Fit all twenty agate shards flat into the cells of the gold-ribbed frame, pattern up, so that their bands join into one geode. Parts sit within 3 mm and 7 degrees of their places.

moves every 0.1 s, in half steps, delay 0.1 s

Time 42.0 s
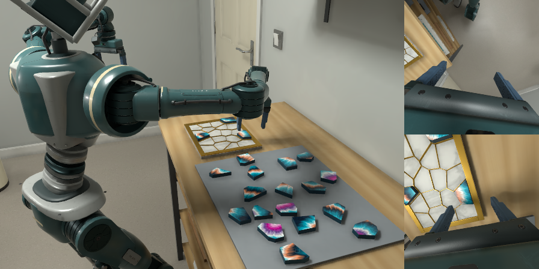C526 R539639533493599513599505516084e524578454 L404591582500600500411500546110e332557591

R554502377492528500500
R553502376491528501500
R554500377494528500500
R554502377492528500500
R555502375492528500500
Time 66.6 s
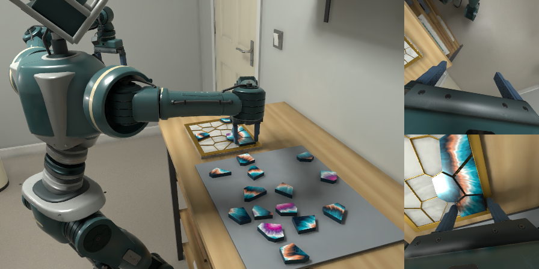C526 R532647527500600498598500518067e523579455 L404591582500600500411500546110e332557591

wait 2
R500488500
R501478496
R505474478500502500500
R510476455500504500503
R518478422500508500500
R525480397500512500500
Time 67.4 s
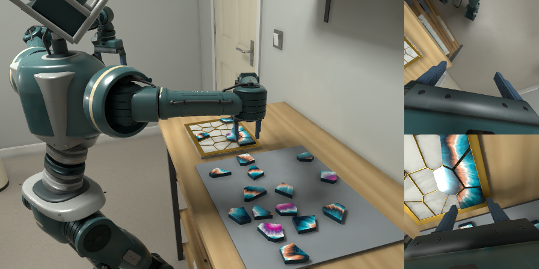C526 R533643522500600499599500516070e524577450 L404591582500600500411500546110e332557591

R529484377500514500500
R530488367499514502500
R531494363499514502500
R531498363500514500500
R530500361500514500500
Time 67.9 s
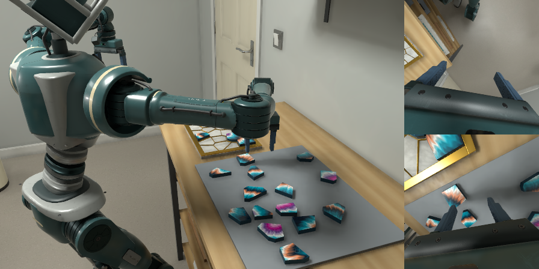C526 R541639487499600499600501503070e518575414 L404591582500600500411500546110e332557591

R530500361500514500500
R532500361498514501500
R531500363498516501500
R531506363500516500500
R531512363500514500500e443494441 Le500498500
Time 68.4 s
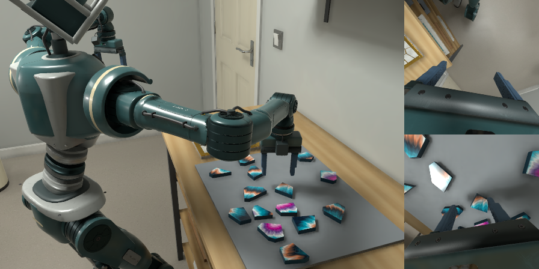C526 R547639455499600499600501491070e506572395 L404591582500600500411500546110e332557591

R528516373498512499500e451498454
R526518389500512500500e462500467
R519516410500510500500
R514512433498508499500
R510508459498504499500
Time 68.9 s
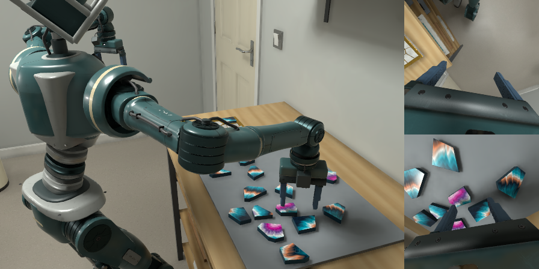C526 R554643422499600500598501479070e493571383 L404591582500600500411500546110e332557591

R506506479
R503502490
R501500496500502500500
R500500500
hold
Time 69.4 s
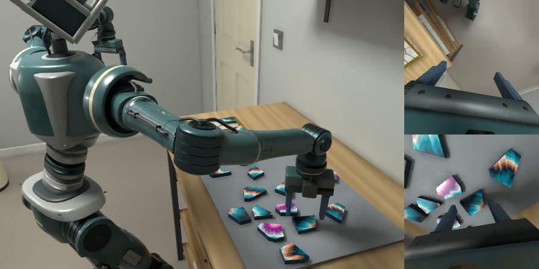C526 R555644417499600499598501478070e492571383 L404591582500600500411500546110e332557591

hold
hold
R500508500
R500518500
R500522500
R499520502
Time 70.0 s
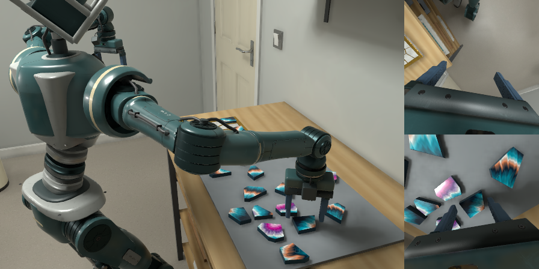C526 R555647417499600499597501477070e493571383 L404591582500600500411500546110e332557591

R499514502
R500508500
R500504500
hold
hold
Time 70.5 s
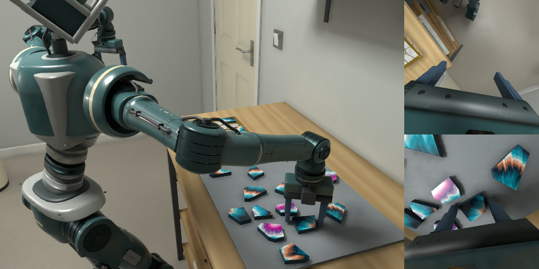C526 R555649417499600499597501477070e494571384 L404591582500600500411500546110e332557591

R500500500500498500483
hold
hold
hold
hold
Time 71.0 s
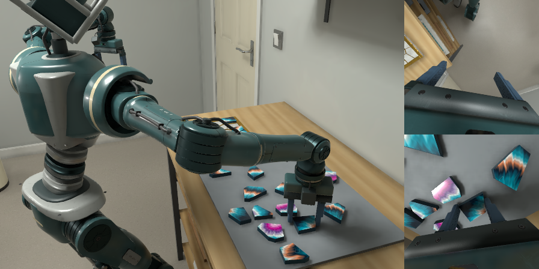C526 R555649417499600499598501478057e494571384 L404591582500600500411500546110e332557591

hold
R500486500500500500496
R499474504
R488468517500492500500
R477468535500482500500
R463472560500470500500e499504498
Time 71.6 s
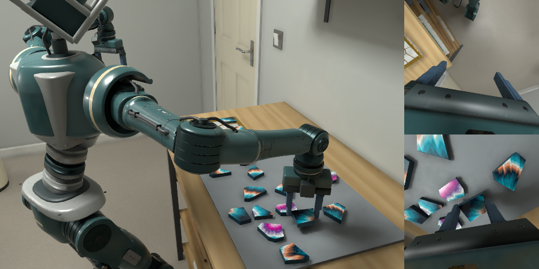C526 R553643421499600499599501484057e492570383 L404591582500600500411500546110e332557591

R450474581500460500500e503506503
R440480599500450500500e515504511
R434486607500446500500e525502520
R433492611500446500500e537502530
R433496611499446502500e545504539
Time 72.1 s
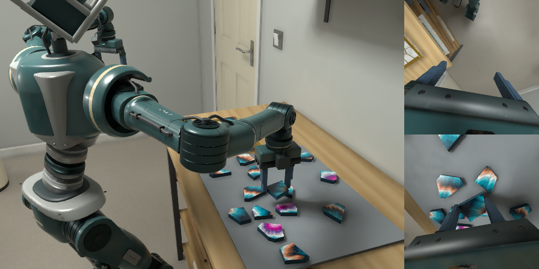C526 R538638446500600499596501527057e497571386 L404591582500600500411500546110e332557591

R433498611499444502500e552506549
R433498611500444500500
R433498611502444501500
R433500611501444502500
R433502611499446502500
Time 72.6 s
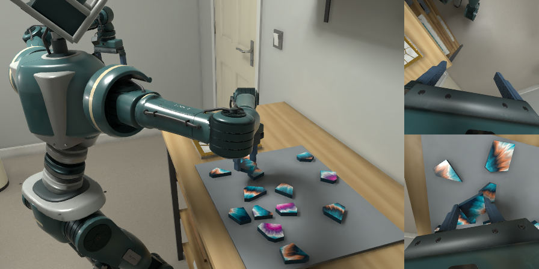C526 R521638476500600498570501571057e512573403 L404591582500600500411500546110e332557591

R433502611500446500500
R433504611502444501500
R433510609502444501500e538506622
R437514602502450501500
R443516591502456501500
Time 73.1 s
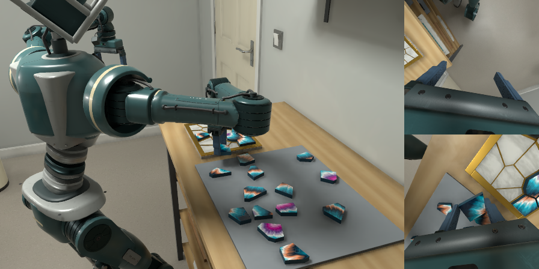C526 R504640504500600498528502596057e523576434 L404591582500600500411500546110e332557591

R455514572502464501500
R467512555500472500500
R478508537500482500500
R487506523500490500500
R495502511502494501500
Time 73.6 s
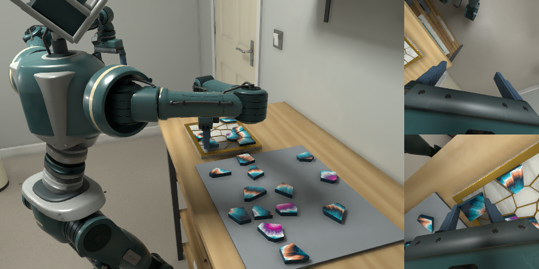C526 R496643518500600498506502600057e524578450 L404591582500600500411500546110e332557591

R497500503
hold
hold
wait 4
R500508500
R500516500
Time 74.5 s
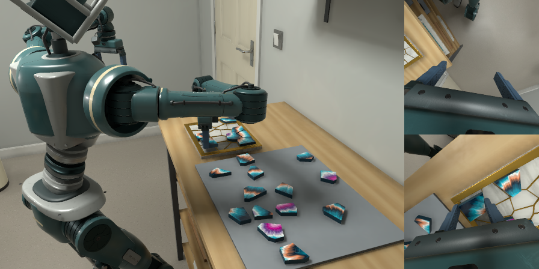C526 R495643518500600499504501600057e524579450 L404591582500600500411500546110e332557591

R500518500
R500516500
R500512500
R500508500
hold
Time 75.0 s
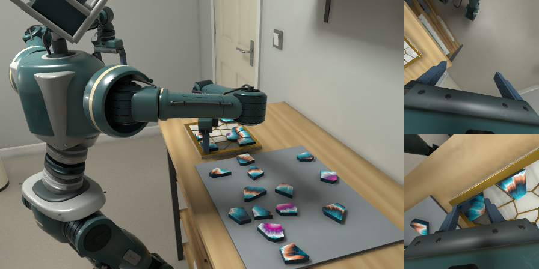C526 R495647518500600499504501600057e524580451 L404591582500600500411500546110e332557591

R500502500500500500510
R500500500500500500507
hold
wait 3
R500490500
R501480498
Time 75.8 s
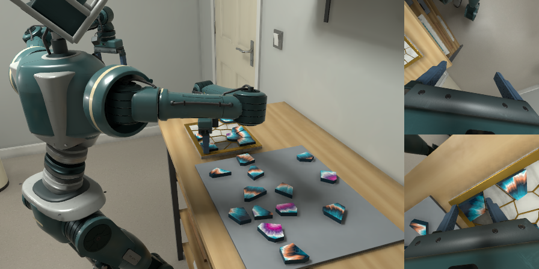C526 R495647518500600499504501600064e524580451 L404591582500600500411500546110e332557591

R511474485
R523474467500498500506
R538478445
R546480426500496500500
R551484409500494500500
